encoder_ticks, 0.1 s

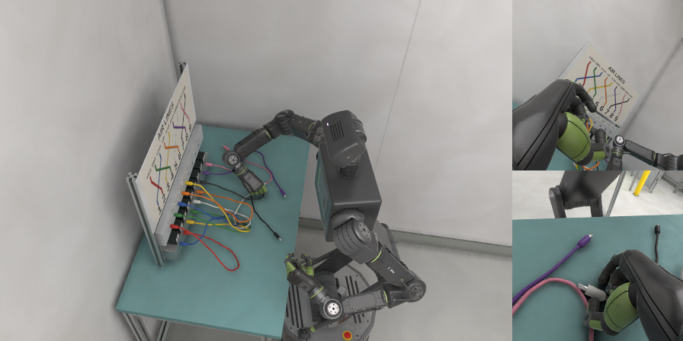R joints 39 56 -60 90 99 -98 -89, 297 -307 -4, -29 -20 -94, -56 83 -1, 14, tips 19 27 106, 17 67 108, 6 43 75, -10 40 66, -22 39 59. L joints -48 14 29 134 143 -62 -30, 208 181 250, 8 -99 9, -87 -11 -49, 17, tips 17 -25 106, 17 -69 108, 6 -44 75, -10 -40 66, -21 -39 59. Torso joints 454. Base. Camera 389 1038 1746, -3 -64 -77, -100 7 -2
2497,2683,1371,3072,3174,929,1036,14,19,27,106,17,67,108,6,43,75,-10,40,66,-22,39,59,1499,2202,2373,3577,3671,1341,1703,17,17,-25,106,17,-69,108,6,-44,75,-10,-40,66,-21,-39,59,454,0,0,2048

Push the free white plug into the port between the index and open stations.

2493,2682,1370,3067,3178,929,1029,7,17,31,107,18,63,108,6,43,75,-10,40,66,-21,39,59,1499,2203,2373,3577,3670,1342,1703,17,17,-24,106,17,-69,108,6,-44,75,-10,-40,66,-21,-39,59,454,0,0,2048
